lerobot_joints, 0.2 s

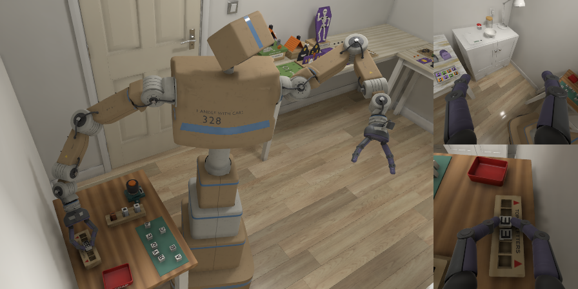R joints -7 66 -24 61 -22 29 133, 343 -560 49, 64 31 -71, 43 -90 -1, 16, tips 0 -18 145, 0 15 146. L joints 40 127 -55 124 -3 18 -155, 378 466 455, 81 -32 -50, -23 -95 23, 126, tips 0 75 146, 0 -74 147. Torso joints 625. Base. Camera 1097 -245 1229, -73 15 -66, 14 99 7
{"right_j1.pos": -7.4, "right_j2.pos": 65.7, "right_j3.pos": -24.4, "right_j4.pos": 61.1, "right_j5.pos": -21.9, "right_j6.pos": 28.7, "right_j7.pos": 132.9, "right_grip.pos": 13, "right_thumb_x.pos": 0.0, "right_thumb_y.pos": -17.5, "right_thumb_z.pos": 145.4, "right_index_x.pos": 0.0, "right_index_y.pos": 15.3, "right_index_z.pos": 146.2, "left_j1.pos": 39.6, "left_j2.pos": 126.6, "left_j3.pos": -54.7, "left_j4.pos": 124.4, "left_j5.pos": -3.4, "left_j6.pos": 17.9, "left_j7.pos": -154.6, "left_grip.pos": 100, "left_thumb_x.pos": 0.0, "left_thumb_y.pos": 74.6, "left_thumb_z.pos": 146.0, "left_index_x.pos": 0.0, "left_index_y.pos": -74.1, "left_index_z.pos": 146.5, "t1.pos": 624.8, "forward.pos": 0.0, "left.pos": 0.0, "turn_left.pos": 0.0}

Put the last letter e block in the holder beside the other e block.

{"right_j1.pos": -6.6, "right_j2.pos": 65.1, "right_j3.pos": -25.0, "right_j4.pos": 60.2, "right_j5.pos": -22.0, "right_j6.pos": 28.9, "right_j7.pos": 132.3, "right_grip.pos": 1, "right_thumb_x.pos": 0.0, "right_thumb_y.pos": -4.1, "right_thumb_z.pos": 139.8, "right_index_x.pos": 0.0, "right_index_y.pos": -4.8, "right_index_z.pos": 137.4, "left_j1.pos": 39.7, "left_j2.pos": 126.7, "left_j3.pos": -54.7, "left_j4.pos": 124.4, "left_j5.pos": -3.3, "left_j6.pos": 17.9, "left_j7.pos": -154.6, "left_grip.pos": 100, "left_thumb_x.pos": 0.0, "left_thumb_y.pos": 74.6, "left_thumb_z.pos": 146.0, "left_index_x.pos": 0.0, "left_index_y.pos": -74.1, "left_index_z.pos": 146.5, "t1.pos": 624.9, "forward.pos": 0.0, "left.pos": 0.0, "turn_left.pos": 0.0}
